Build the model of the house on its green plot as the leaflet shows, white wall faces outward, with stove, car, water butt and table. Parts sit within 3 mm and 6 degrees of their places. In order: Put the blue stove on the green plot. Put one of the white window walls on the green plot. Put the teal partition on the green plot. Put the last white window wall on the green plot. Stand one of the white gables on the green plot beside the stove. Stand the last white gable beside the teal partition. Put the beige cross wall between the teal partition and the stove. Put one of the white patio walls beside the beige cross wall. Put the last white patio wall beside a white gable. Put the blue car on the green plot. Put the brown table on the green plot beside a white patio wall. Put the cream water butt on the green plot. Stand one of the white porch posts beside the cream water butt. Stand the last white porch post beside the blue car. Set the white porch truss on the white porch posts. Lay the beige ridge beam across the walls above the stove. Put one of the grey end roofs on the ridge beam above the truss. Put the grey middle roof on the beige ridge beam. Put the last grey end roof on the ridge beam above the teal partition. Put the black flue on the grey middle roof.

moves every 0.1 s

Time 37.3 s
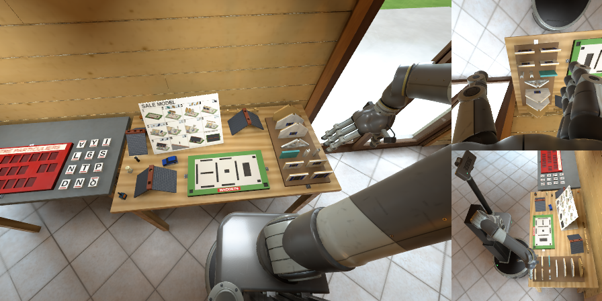C557 R625647350500600500400500503152t500408676i530590678m500590678r470590678e584535271 E501557

hold
Re497499502
Re492497506
Re489496508
Re488496509
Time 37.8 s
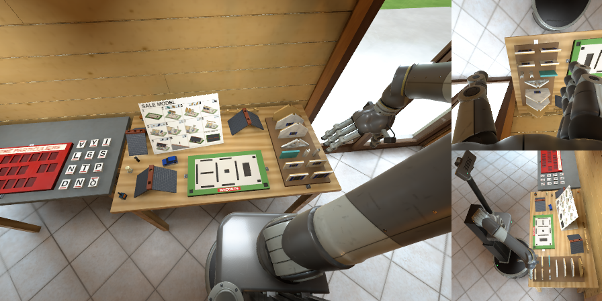C557 R625647350500600500400500503152t500408676i530590678m500590678r470590678e581534273 E501557

Re489497508
Re490497508
Re490498508
Re490498507
Re491498507
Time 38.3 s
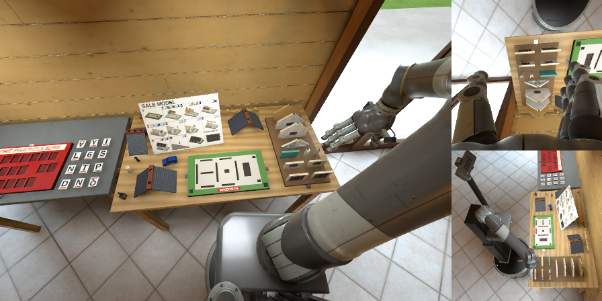C557 R625647350500600500400500503152t500408676i530590678m500590678r470590678e575533278 E501557

Re491498507
Re491499507
Re492499507
Re492499507
Re492499507
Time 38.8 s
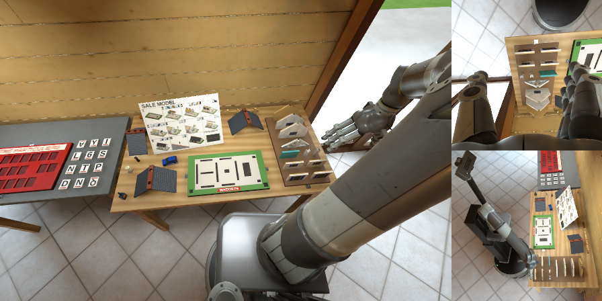C557 R625647350500600500400500503152t500408676i530590678m500590678r470590678e571532282 E501557

Re493499507
Re493500506
Re492500506
Re492500507
Re493500507
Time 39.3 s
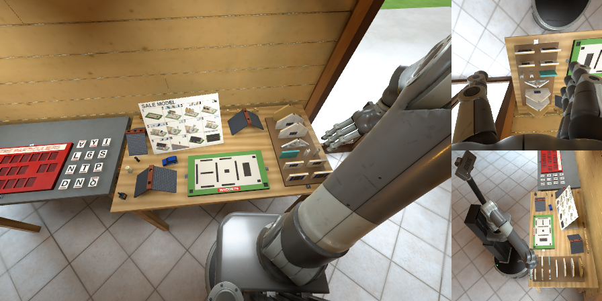C557 R625647350500600500400500503152t500408676i530590678m500590678r470590678e566532285 E501557

Re493500507
Rt500502500i500498500m500498500r500498500
R494498499500501500500t500511500i500489500m500489500r500489500e492498501
R486496498500503500500t500512500i500488500m500488500r500488500
R469494497500506500500t500510499i500489499m500489499r500489499
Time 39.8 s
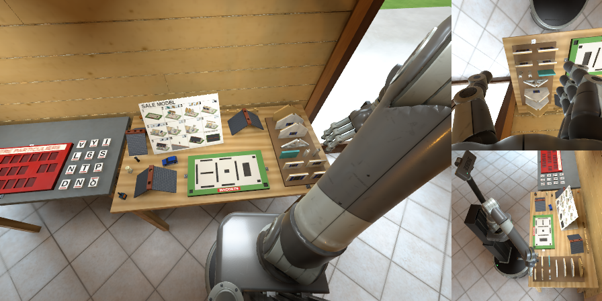C557 R621646349500600500400500506137t500418677i530579679m500579679r470579679e562531286 E501557

R454494495500509500500t500508499i500490499m500490499r500490499
R445495494501510500500t500507500i500489500m500489500r500489500
R441496493501511500500t500506500i500488500m500488500r500488500
R440497493500512500500t500507500i500488500m500488500r500488500
R440498494500512501500t500508500i500488500m500488500r500488500
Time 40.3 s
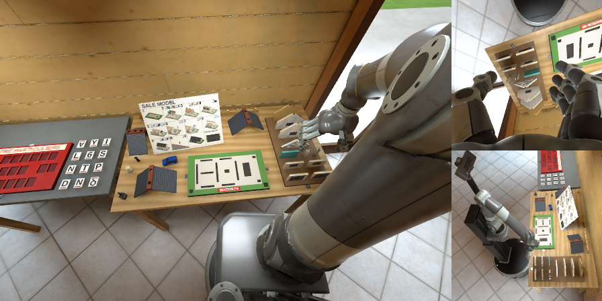C557 R592644346501600502403501525114t500427676i530564678m500564678r470564678e548526271 E501557

R441499500500511501500t500508499i500488500m500488500r500488500
R442499506500512501500t500509499i500488500m500488500r500488500
R442499512500512501500t500510500i500489500m500489500r500489500
R441499514501511501500t500510500i500495500m500495500r500495500
R441499512501511502500t500511500i500496500m500496500r500496500
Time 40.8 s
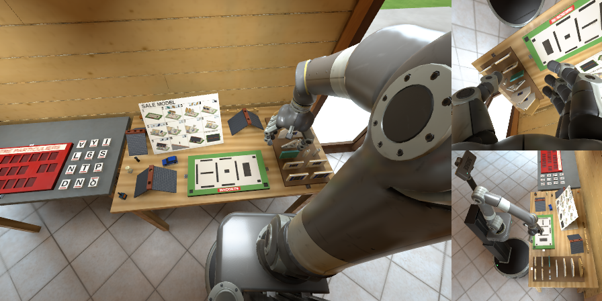C557 R556644351502600503413500549084t500440676i530548678m500548678r470548678e542525264 E501557

R440499508501511502500t500511500
R440499503501510501500t500510500
R440499499501510501500t500504500i500496500m500496500r500496500
R440500494501510502500i500499500m500499500r500499500
R441500490501510502500t500504500i500498500m500498500r500498500
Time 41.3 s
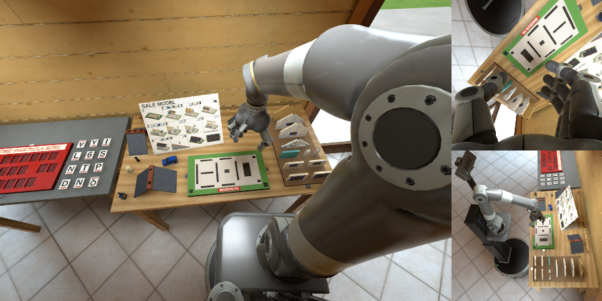C557 R522643351502600504424498566072t500449676i530545678m500545678r470545678e539525264 E501557

R442500485501511501500t500503500i500501500m500501500r500501500
R443499481500511501500
R444499476500511502500
R446500473501511502500
R446500476501512502500
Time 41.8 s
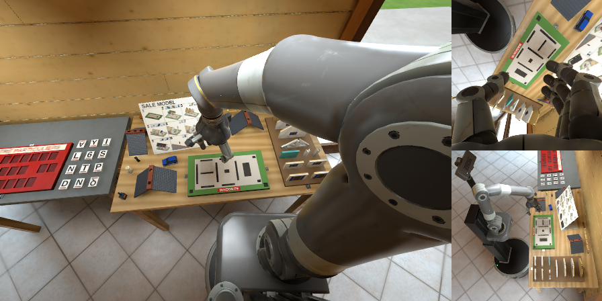C557 R494643340502600505439497579070t500452676i530545678m500545678r470545678e536525263 E501557

R444500482501512502500
R442501489500512501500
R441502492500512501500
R440502494501511502500
R440502493501511502500
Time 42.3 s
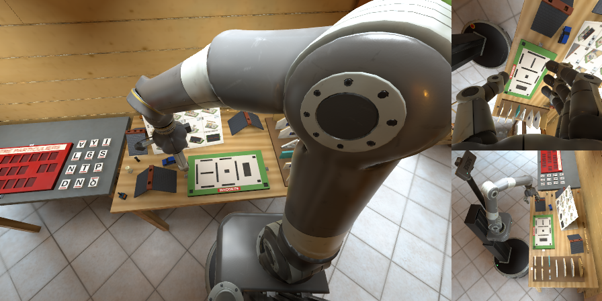C557 R457644333502600507461495592070t500452676i530545678m500545678r470545678e529527278 E501557

R440503493501512502500
R440505494501512502500
R440506494501511502500
R441507494501511502500
R441509494502511502500
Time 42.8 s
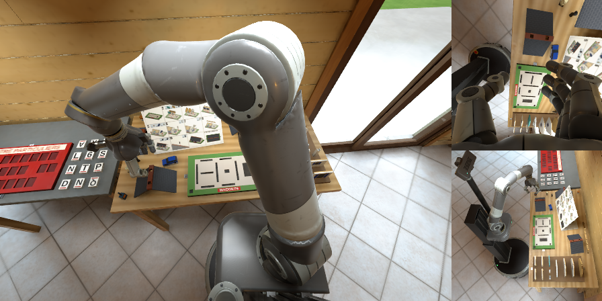C557 R424647329502600507483493598070t500452676i530545678m500545678r470545678e510537294 E501557

R441511494502511502500
R442514494501511502500
R443516495501511502500
R444520496502511502500e455537506
R445524495502511502500
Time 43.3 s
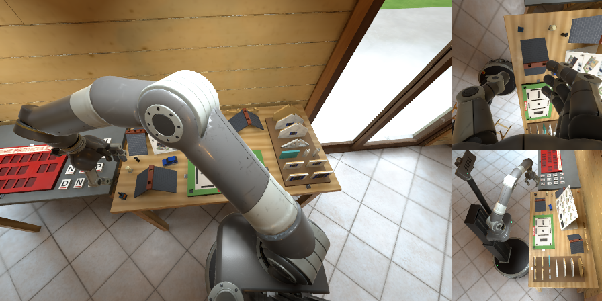C557 R391656326503600509505491599070t500452676i530545678m500545678r470545678e484555300 E501557

R450531495501510502500
R455538496501508502500
R466544498501506502500
R478547500501504502500
R489539501
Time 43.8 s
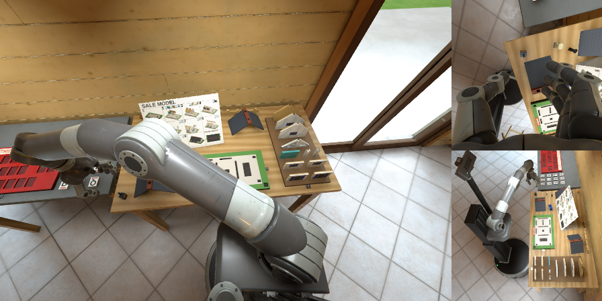C557 R372679324503600509518490598070t500452676i530545678m500545678r470545678e463580298 E501557

R497527501
R501515502501500501500
R501507501
R500503500
hold
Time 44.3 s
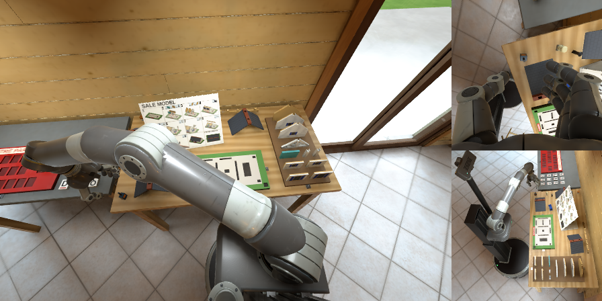C557 R371686324502599510518489598070t500452676i530545678m500545678r470545678e461584299 E501557

R501500501
hold
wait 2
R500501500
R501506500e501507503
R501514500e501515503
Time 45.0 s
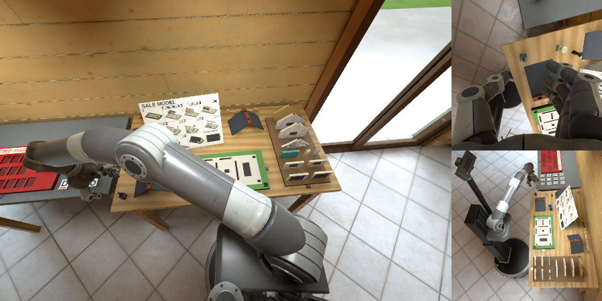C557 R371686325502599511518489598070t500452676i530545678m500545678r470545678e462585299 E501557

R501521500e500520501
R500525500e499522500
R500523500e499521500
R500518500e500518500
R500515500e501517500
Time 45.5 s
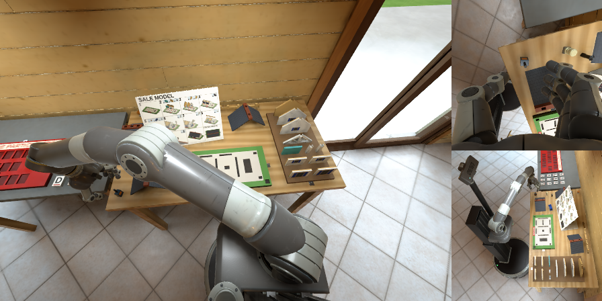C557 R371688324502599510518489598070t500452676i530545678m500545678r470545678e461585299 E501557

R501517500e501518500
R500519500e500519500
R500517500e500518500
R500510500e501513499
Re501506499
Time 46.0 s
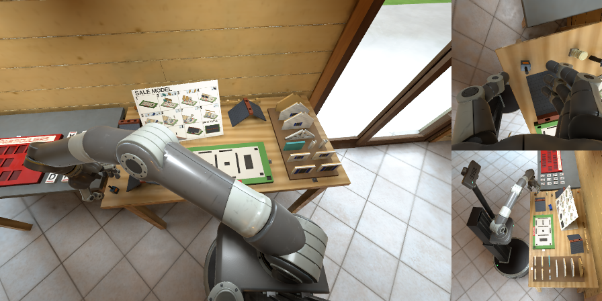C557 R371686324502599510518489598070t500452676i530545678m500545678r470545678e462585299 E501557

hold
hold
hold
hold
R500513501t500508500i500492500m500492500r500492500
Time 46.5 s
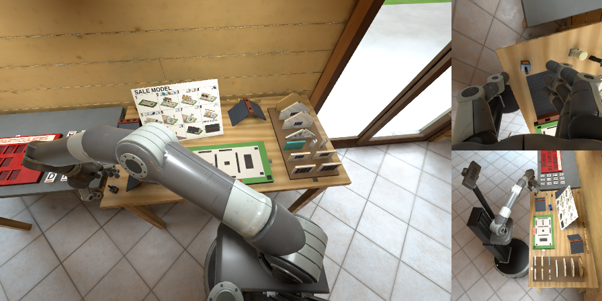C557 R371686324502599510518489598070t500452676i530545678m500545678r470545678e462584299 E501557

R499526502500499500500t500512500i500488500m500488500r500488500
R499531501t500512500i500488500m500488500r500488500
R499528501t500512500i500488500m500488500r500488500
R500519500t500513500i500488500m500488500r500488500
R500510500t500513500i500488500m500488500r500488500
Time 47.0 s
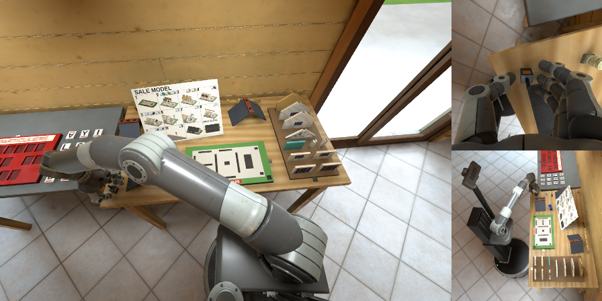C557 R371700325502599510517489598038t500467676i530529678m500529678r470529678e459593300 E501557

Rt500502500i500499500m500499500r500499500
Rt500505498i500497499m500497499r500497499
Rt500501500i500499500m500499500r500499500
Rt500505499i500496500m500496500r500496500
Rt500507498i500496499m500496499r500496499
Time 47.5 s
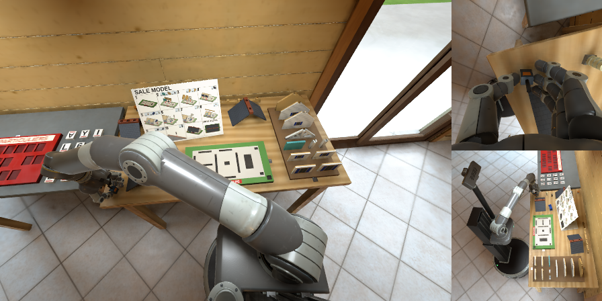C557 R371701325502599511517489598025t500475676i530523678m500523678r470523678e459593300 E501557

Rt500502500i500497500m500497500r500497500
Ri500499500m500499500r500499500
Rt500502499i500499500m500497499r500499500
R501499500t500506498i500498499m500495498r500498499
R501491500
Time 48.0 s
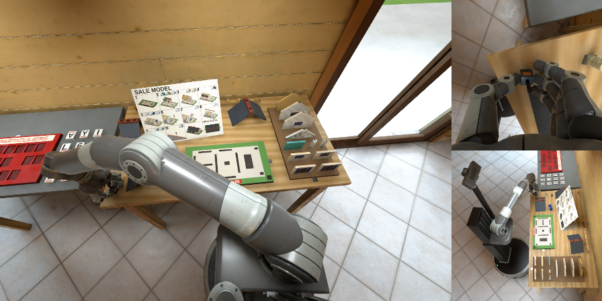C557 R371701325502599511517489598023t500476675i530520678m500522678r470520678e459593300 E501557

R502480501t500506498i500498499r500498499
R510465503500503500500m500494499
R521455505499506500500t500505499
R535455509499510500500
R546462512499513500500i500499500m500493498r500499500
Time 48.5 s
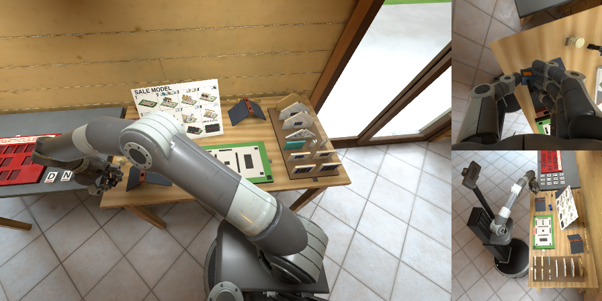C557 R380682327502599510526490596022t500478675i530518677m500523679r470518677e468575301 E501557

R553472515499515500500e540456509
R558479516499516499500e540461508
R560486517499517499500
R560490516499517499500
R561494516499517499500
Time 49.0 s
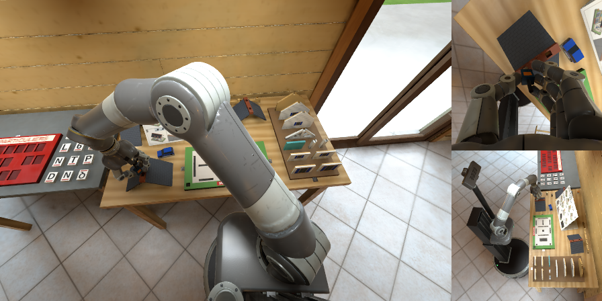C557 R408671335503600508551491585022t500478675i530518677m500523679r470517677e490553303 E501557

R561496517499517499500
R562498517499518499500
R561499517499518499500
R561500517499517499500
R561501516500517499500
